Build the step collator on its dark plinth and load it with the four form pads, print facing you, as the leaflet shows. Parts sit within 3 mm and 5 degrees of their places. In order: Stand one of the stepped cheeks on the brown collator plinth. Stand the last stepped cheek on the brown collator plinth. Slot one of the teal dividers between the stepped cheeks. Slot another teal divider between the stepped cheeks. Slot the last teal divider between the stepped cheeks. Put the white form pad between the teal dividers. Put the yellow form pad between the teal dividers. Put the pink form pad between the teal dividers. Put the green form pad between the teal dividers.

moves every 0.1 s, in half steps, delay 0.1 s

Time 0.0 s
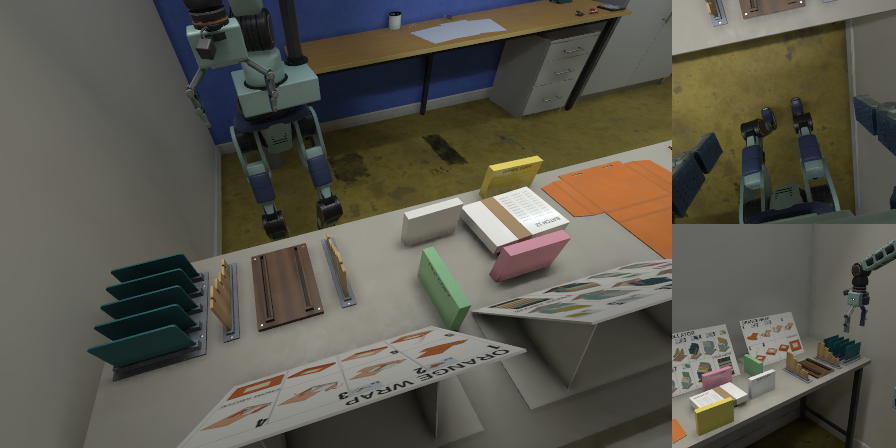C547 R445578410500600500406500467138e438473490

hold
B503501500
B512502500
B525505500
B537507500
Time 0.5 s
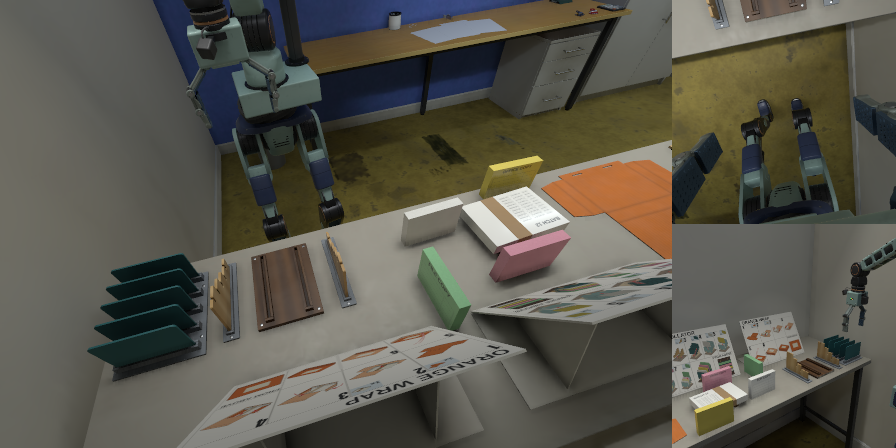C547 R448578406500600500406500467138e441473485

B547509500
B555510500
B560511501
B562512501
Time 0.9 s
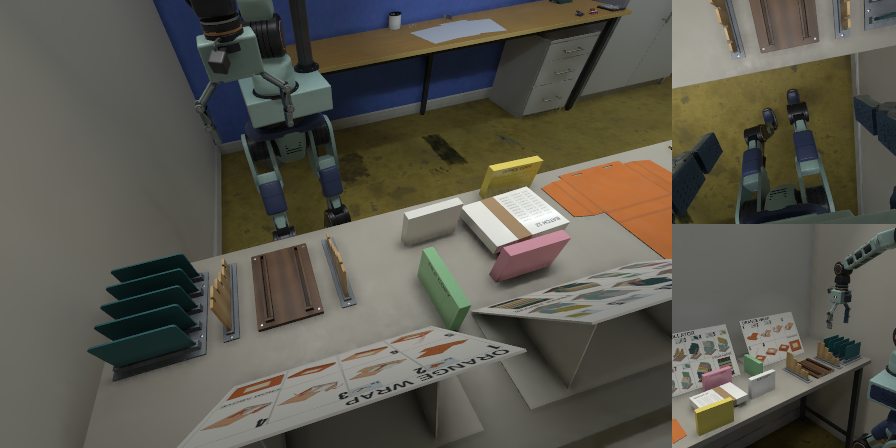C547 R460578385500600500406500467138e453473465

B563512500
B559512500
B554511500
B547509500
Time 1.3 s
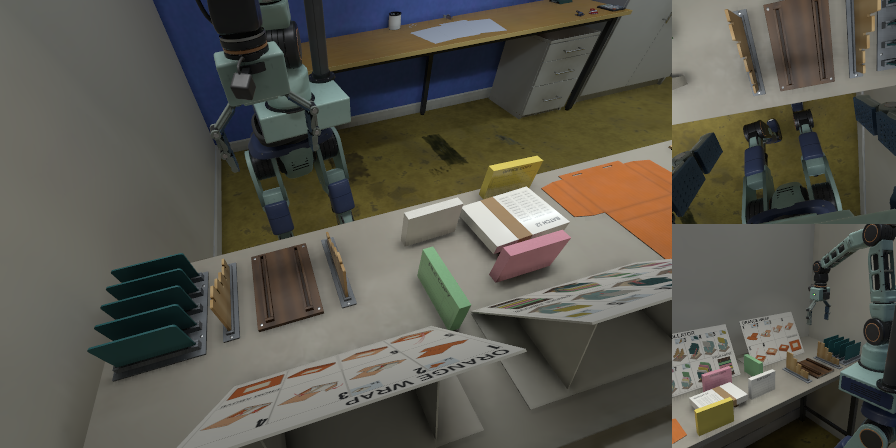C547 R473579363500600500406500467138e466473442

B537507500
B526505500
B513502500
hold
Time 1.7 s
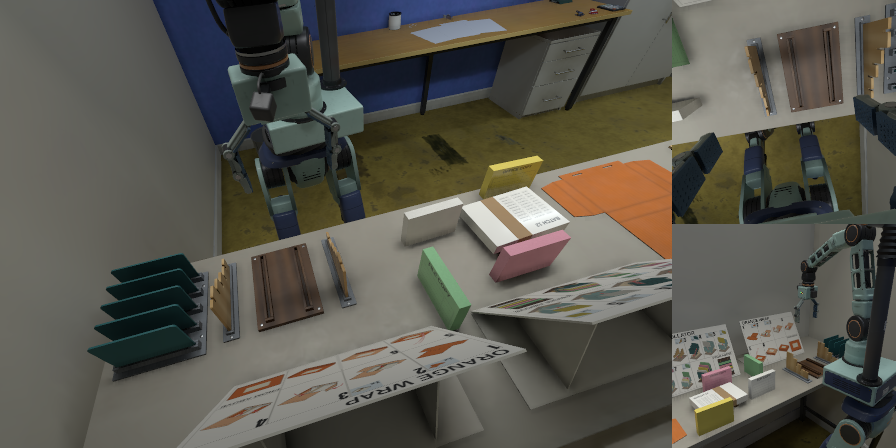C547 R480579352500600500406500467138e473473431

hold
hold
hold
hold
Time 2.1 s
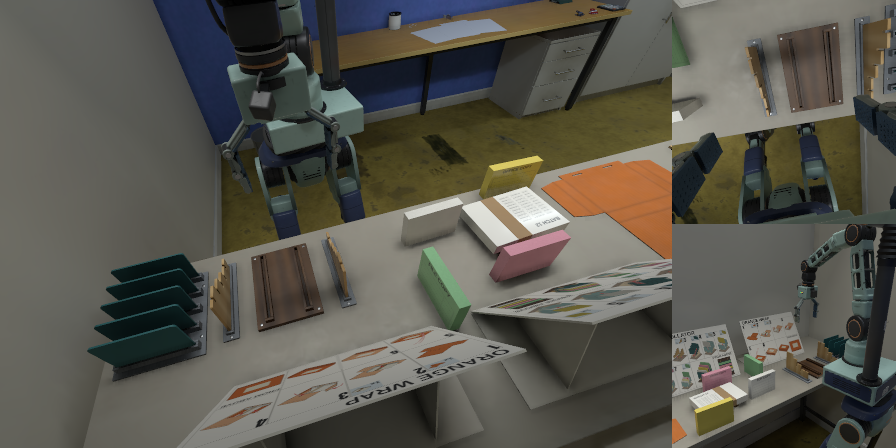C547 R479578352500600500406500467138e472473432

hold
R508522501500502500482
R519548500500504500460
R527572500500504500460
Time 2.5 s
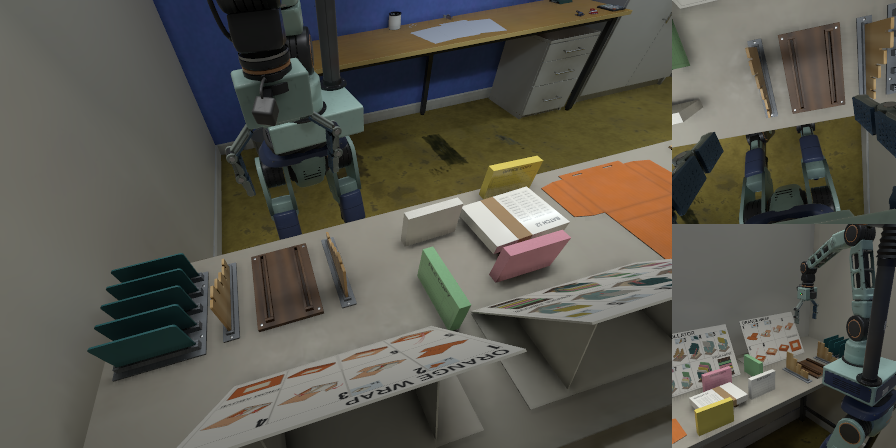C547 R481584352500600500405500468128e473473429

R532584500500504500460
R534592500500504500460
R535594501498506499460
R534592500498506499460
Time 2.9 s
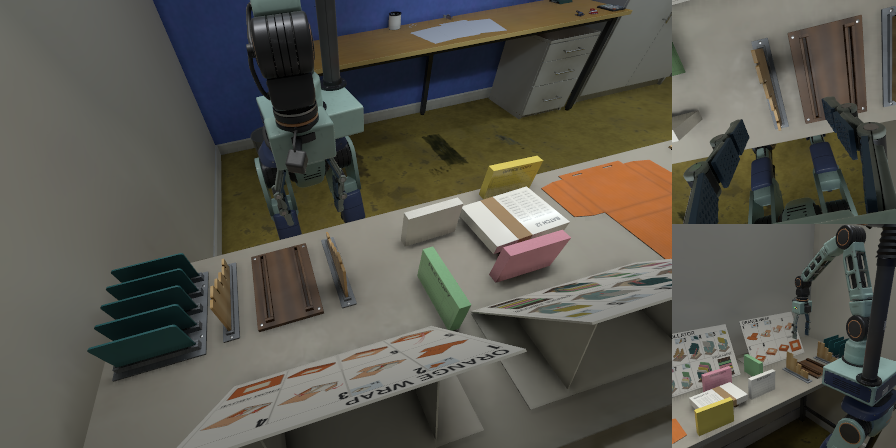C547 R488603352500600501404500472072e475477418

R531584502498504499460
R525566502500504500469
R516546501
R508524501
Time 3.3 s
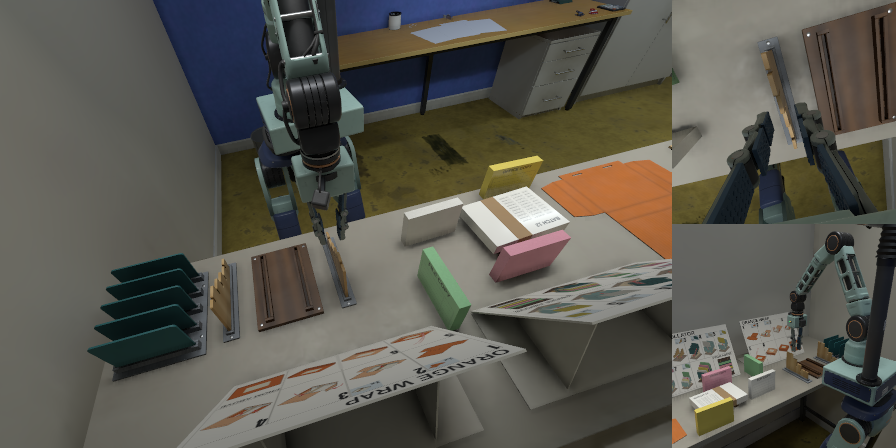C547 R494618352500600501403500474026e479482408

hold
hold
hold
R501534498
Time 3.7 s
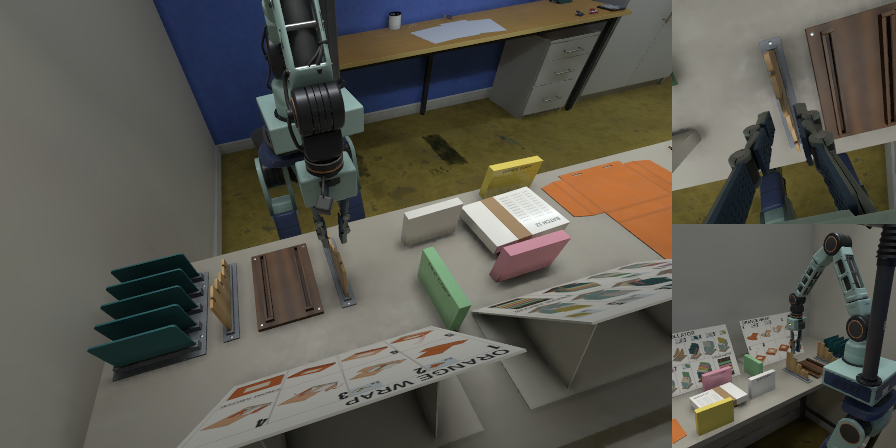C547 R494619353500600500403500474026e479482408

R503564499499500497500
R502566501
R499548502
R499540502
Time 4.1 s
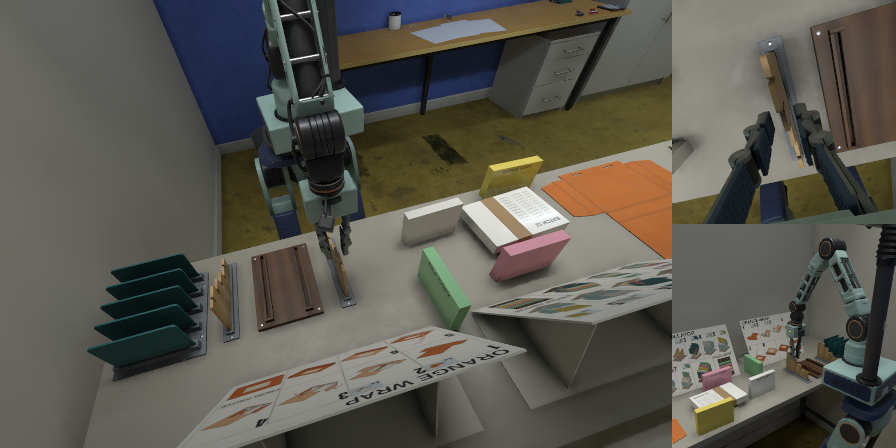C547 R494631353501600500403501474026e481488399

R500536500
R498522499
R500508500
R500500500
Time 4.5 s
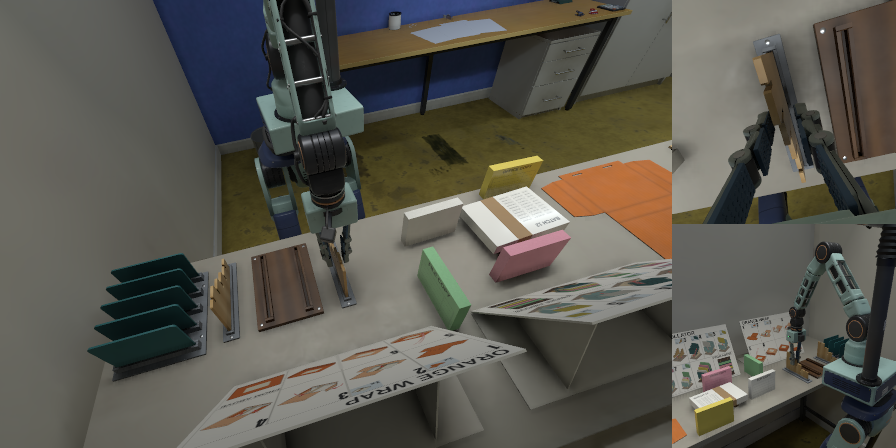C547 R494636352501600500403501474026e481491396

R500500500499502502474
hold
R500500500500500500500
hold
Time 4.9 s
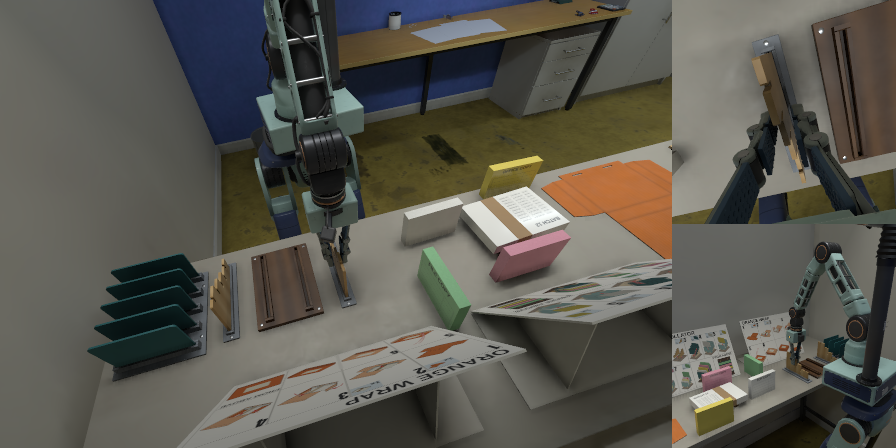C547 R494636352500600500403500475008e482491396

hold
hold
hold
hold
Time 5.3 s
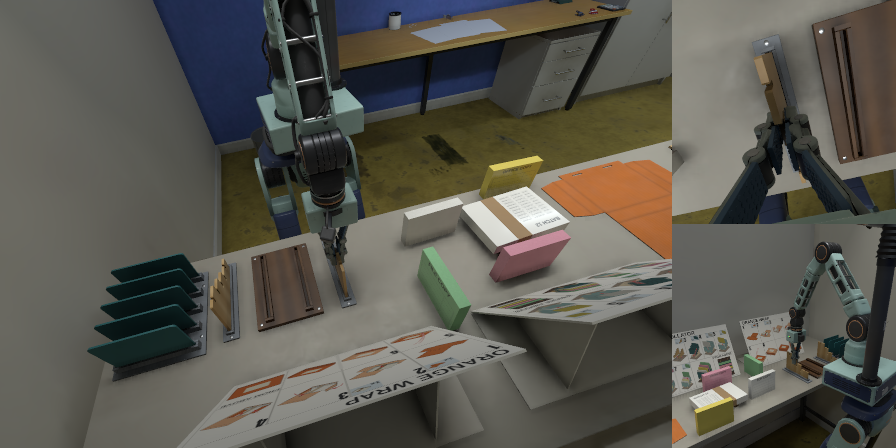C547 R494637352500600500403500475005e482491396

R500478500
R496456499
R471450493
R442458485
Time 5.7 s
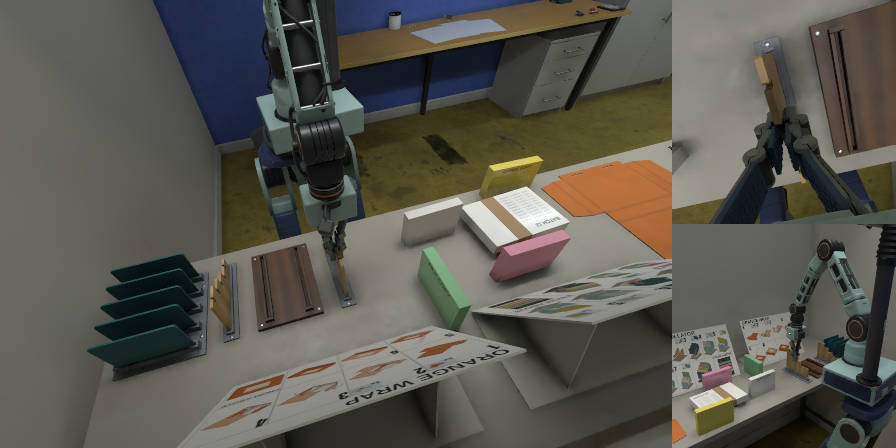C547 R492629352500600499403500475005e480487400

R421478479
R415498477
R431512480
R454518487
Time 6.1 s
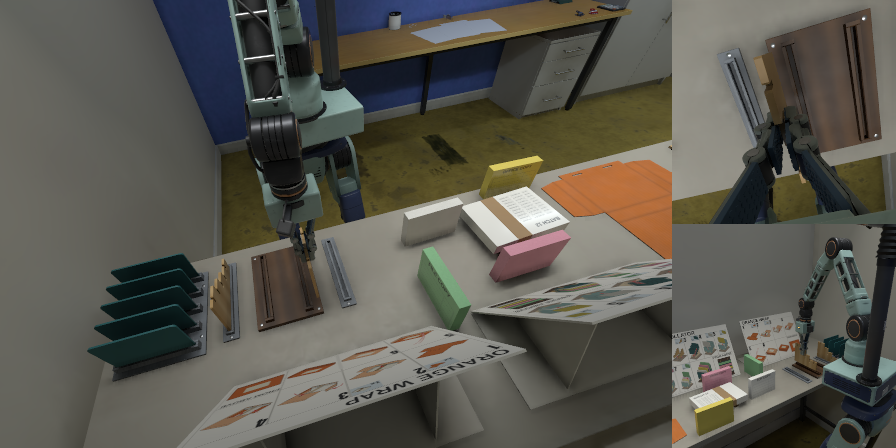C547 R475627347501600500403501475005e471487400

R478512495
R492504498
hold
hold
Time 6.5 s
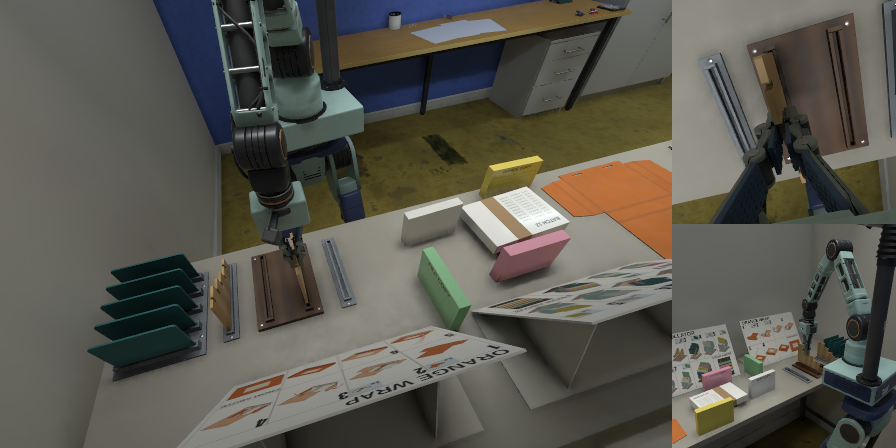C547 R472629347500600500403500475005e469488398

R503506499
R503510499500498500500
R503514499
R500514500
R500514500
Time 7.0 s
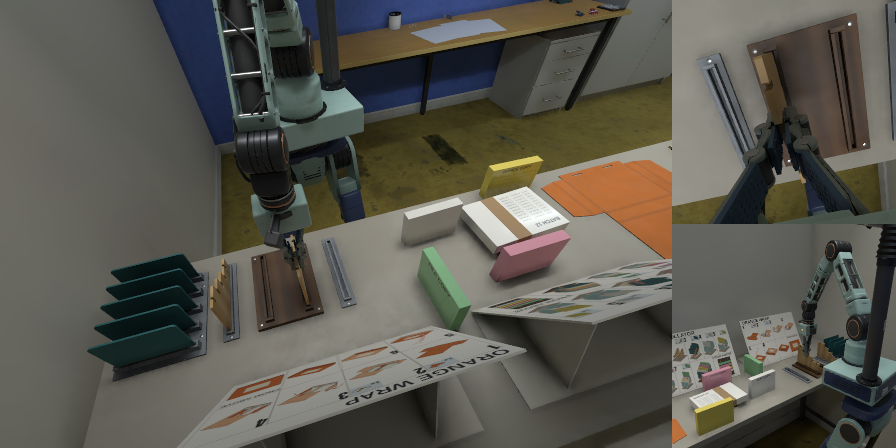C547 R473632346500600500403500474005e470490396

R500514500
R500514500
R500512500
R500506500
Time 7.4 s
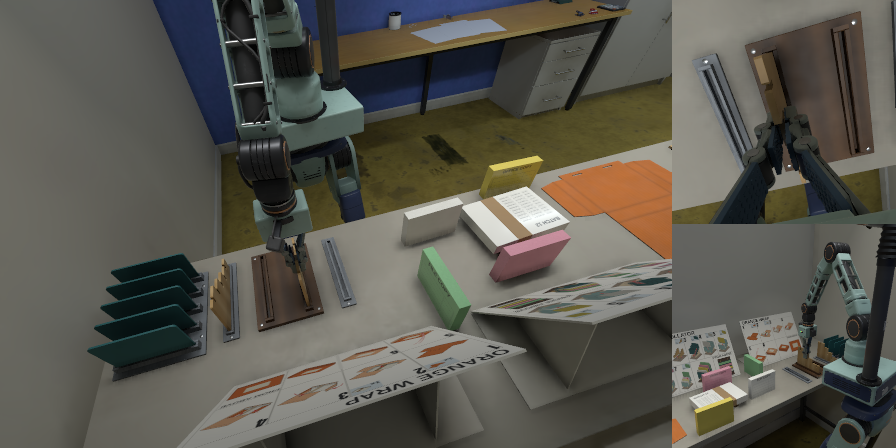C547 R473635346500600500403500474005e470491394

R500502500
hold
hold
R500502500500500500514
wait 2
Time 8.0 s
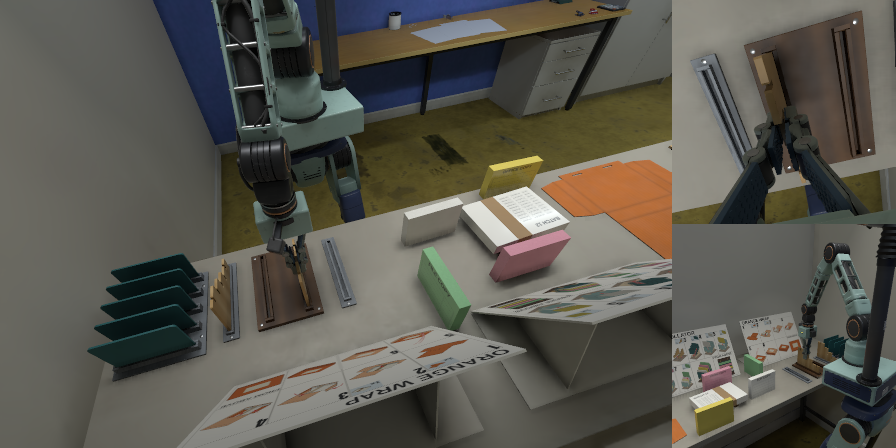C547 R473635346500600500403500474011e470492394

hold
hold
hold
hold
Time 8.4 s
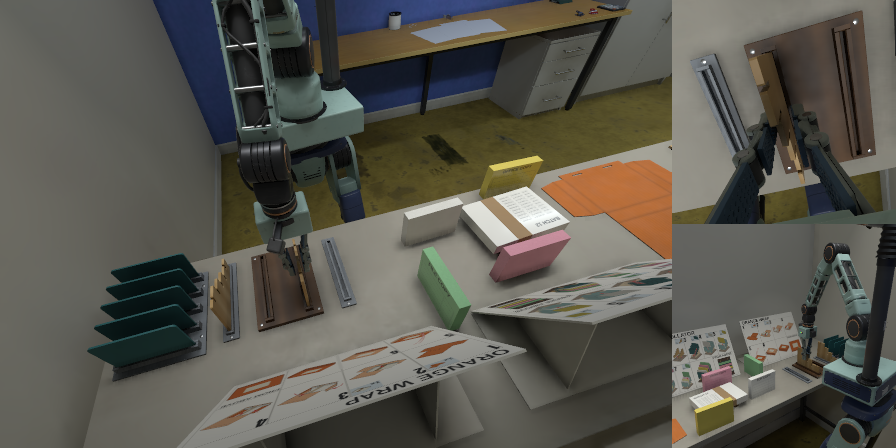C547 R473635346500600500403500474020e470492394

hold
hold
hold
R500476500
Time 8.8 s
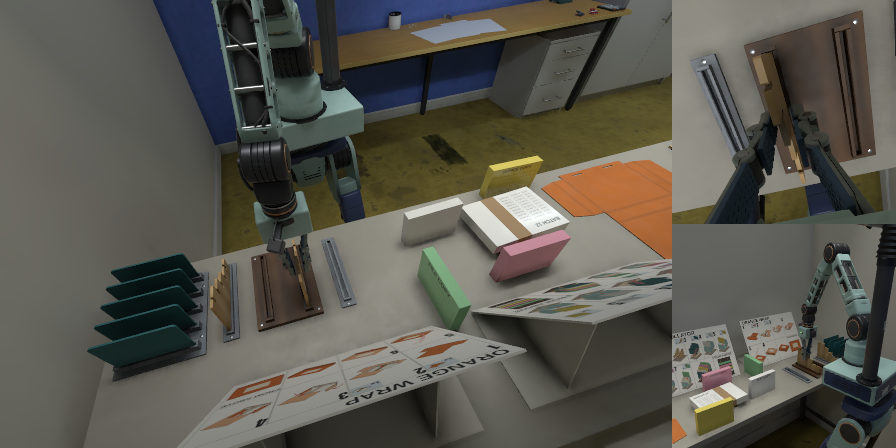C547 R473635346500600500403500474020e470492394

R500448500
R496422499
R490410497
R471410491
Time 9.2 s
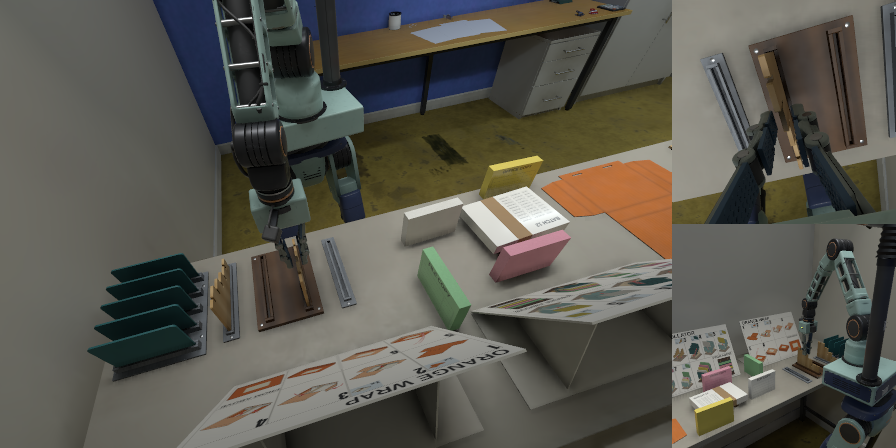C547 R472623346500600499403500474020e469484404

R449426488502500501503
R428468483
R411508476500500500503
R402526473
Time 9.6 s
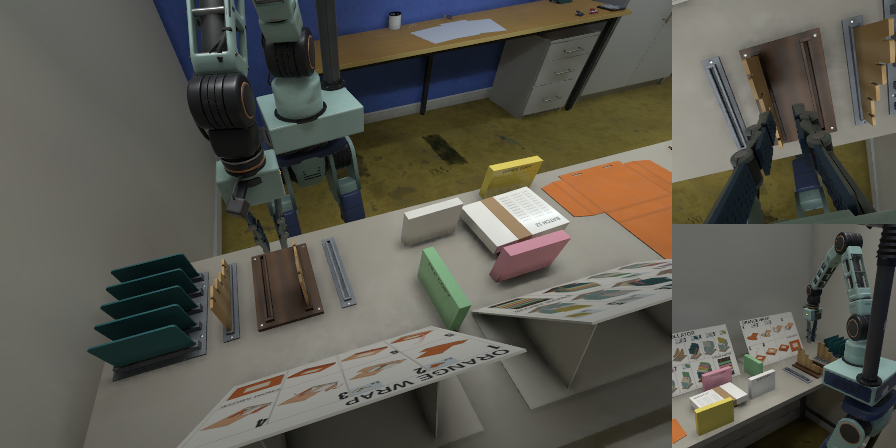C547 R460611343500600500403500474024e464483407

R403528475
R407526476
R409526477
R425522480499502502503
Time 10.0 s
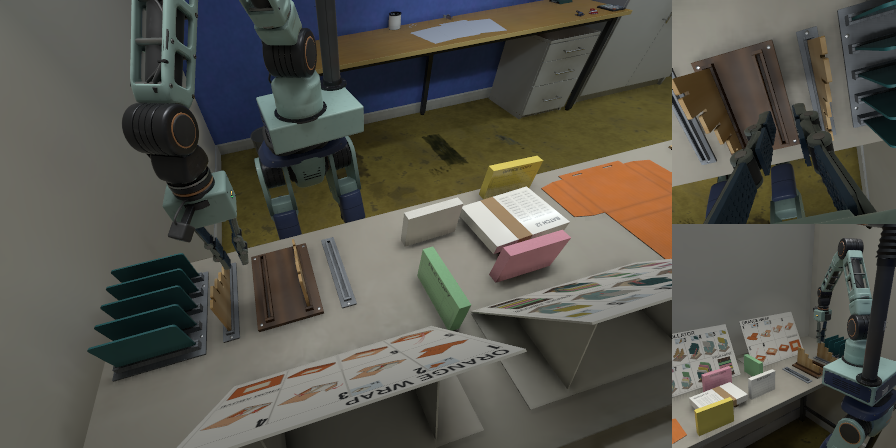C547 R439617337501600500403501474024e454489400

R444516486
R471508493499500502500
hold
R500498500
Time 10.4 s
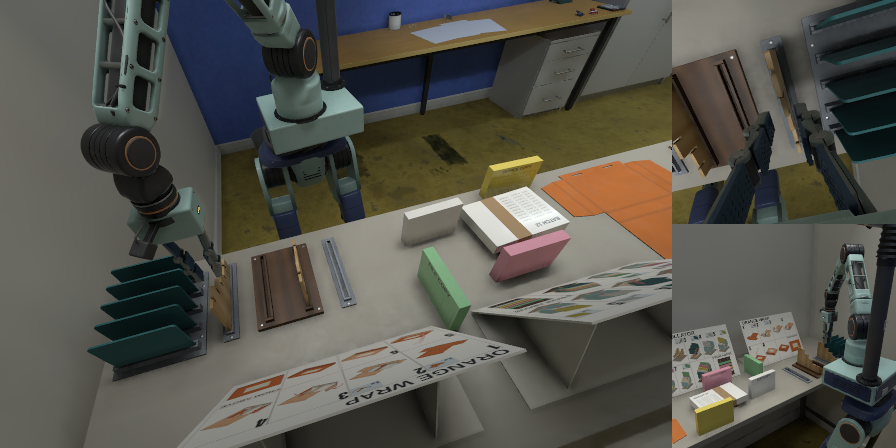C547 R429620335500600500403500474027e450492397

hold
R500500500
hold
R500518500
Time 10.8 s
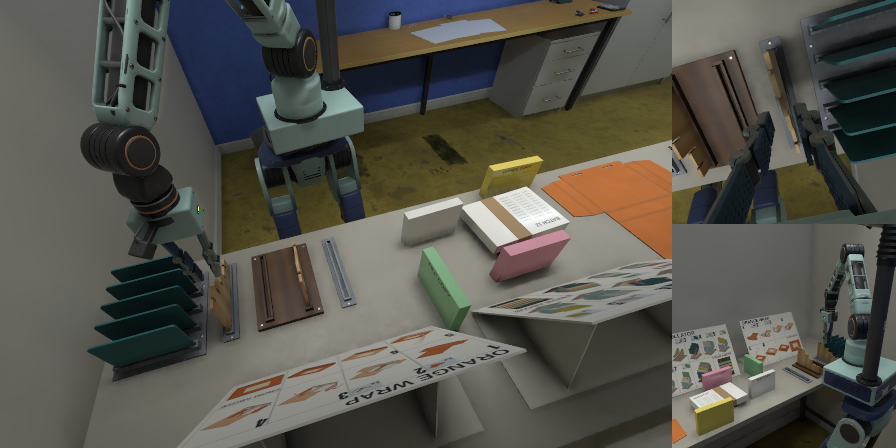C547 R429620335500600500403500474027e451492398

R503550499
R503564497
R501554498
R500540500
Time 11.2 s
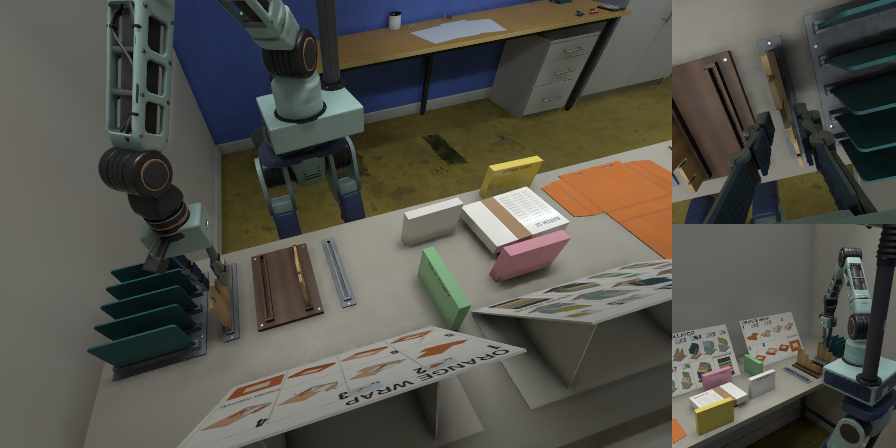C547 R430631335500600500403500474027e449497392

R500536500
R500528500
R501512498
R500502500
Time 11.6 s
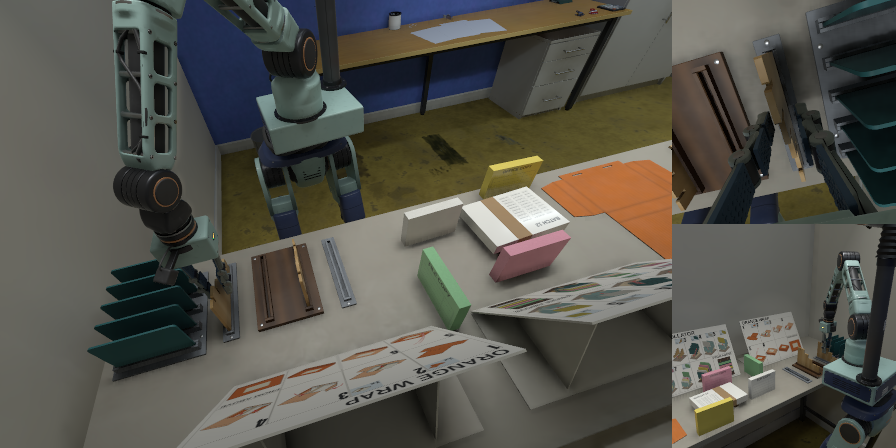C547 R429636335500600500403500474027e448500389

R500500500
R500500500500500500473
hold
hold
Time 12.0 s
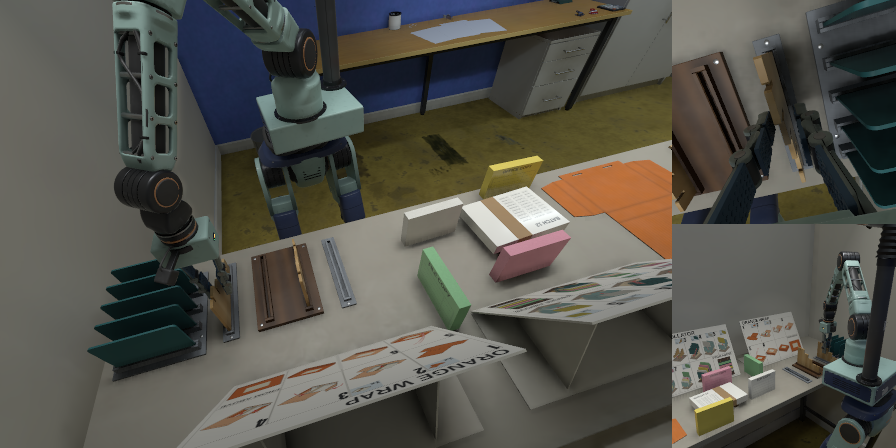C547 R429636335500600500403500474016e448500389

hold
hold
hold
hold
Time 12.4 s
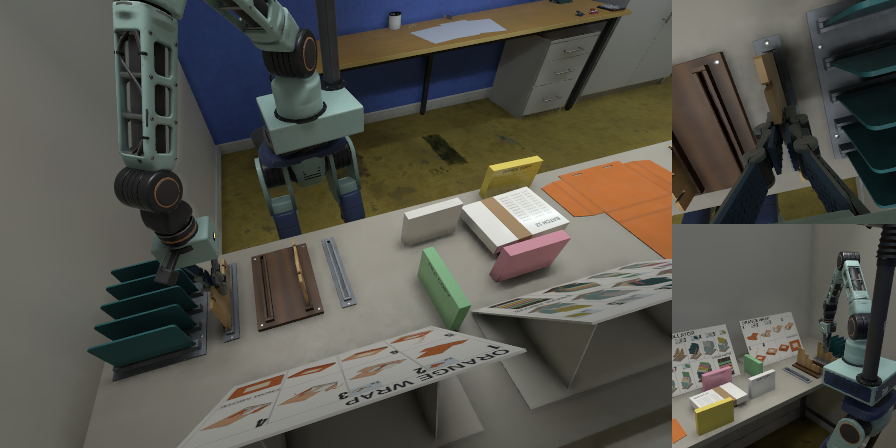C547 R430636335500600500403500474005e448500389

hold
R500478500
R506458502
R529450509
R556458516
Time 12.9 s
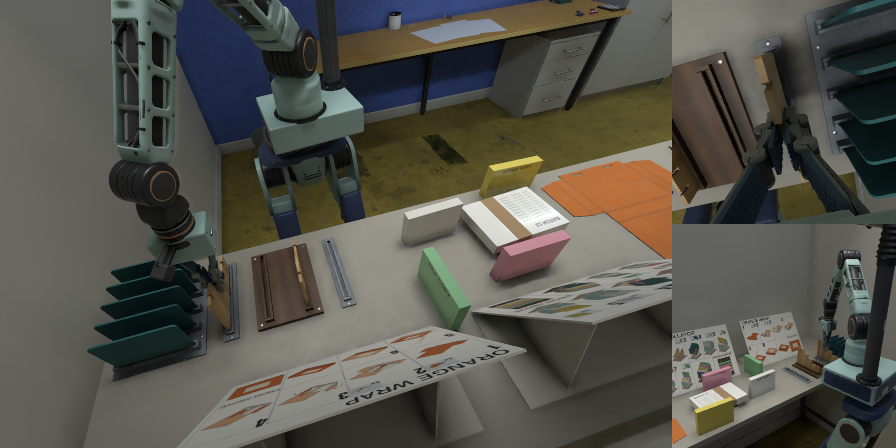C547 R430632335500600500403500474005e449498391

R579476521
R585498523
R570512518
R544516512
